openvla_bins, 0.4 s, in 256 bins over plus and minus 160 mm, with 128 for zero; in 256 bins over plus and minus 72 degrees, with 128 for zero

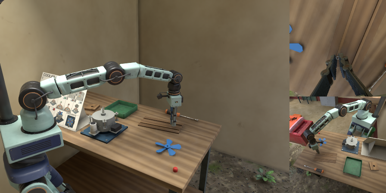R 167 152 1397, 2 92 39, -19 -38 90, 9. Base. Camera 742, 0 -92 -39

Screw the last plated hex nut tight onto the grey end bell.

75 100 125 128 80 108 13 128 128 128
